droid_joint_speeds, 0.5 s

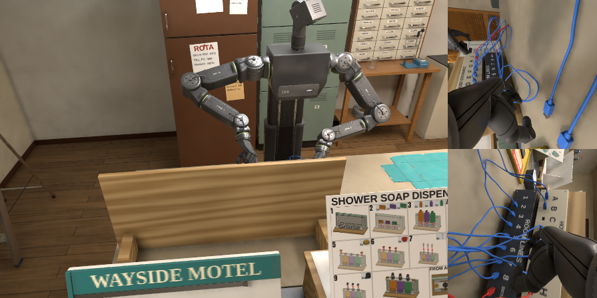R joints 69 79 -103 131 -1 -46 29, 467 -303 184, 56 -47 -68, 64 77 -1, 16, tips 14 19 90, 14 60 91, 5 37 62, -9 34 55, -18 33 50. L joints 23 40 -78 117 -21 -50 8, 407 50 56, 71 20 -68, -28 96 0, 15, tips 14 -20 91, 14 -59 91, 6 -36 63, -8 -33 55, -18 -33 50. Torso joints 814. Base. Camera 1599 -432 1019, -84 4 -54, 7 100 -4

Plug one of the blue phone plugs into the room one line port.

[0.00, 0.00, 0.00, 0.00, 0.00, 0.00, 0.00, 0.80, 0.000, 0.000, 0.000, 0.000, 0.000, 0.000, 0.000, 0.000, 0.000, 0.000, 0.000, 0.000, 0.000, 0.000, 0.000, -0.02, -0.01, 0.00, -0.06, -0.03, 0.05, 0.02, 0.81, 0.000, 0.000, 0.000, 0.000, 0.000, 0.000, 0.000, 0.000, 0.000, 0.000, 0.000, 0.000, 0.000, 0.000, 0.000, 0.000, 0.000, 0.000, 0.000]
